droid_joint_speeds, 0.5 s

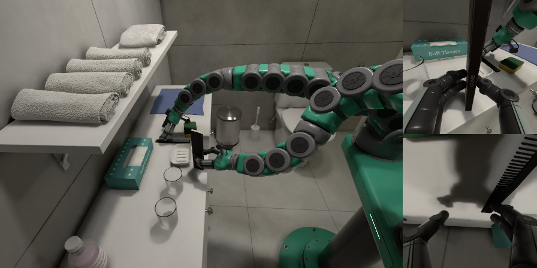R joints -7 26 4 6 13 16 -120, 989 -134 29, 56 18 -81, -37 93 -5, 76, tips 0 -47 145, 12 46 147, -12 46 146. L joints -10 14 -30 34 19 -22 136, 747 35 78, 92 -26 -28, -26 -96 2, 10, tips 0 14 146, 12 -13 147, -12 -12 147. Camera 564 567 656, 24 -73 -64, -96 -28 -4

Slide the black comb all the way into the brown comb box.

[0.03, -0.16, 0.02, 0.26, 0.05, -0.17, -0.21, 0.38, 0.000, 0.000, 0.000, 0.000, 0.002, -0.001, 0.000, 0.000, 0.000, 0.00, 0.00, 0.00, 0.00, 0.00, 0.00, 0.00, 1.00, 0.000, 0.000, 0.000, 0.000, 0.000, 0.000, 0.000, 0.000, 0.000]
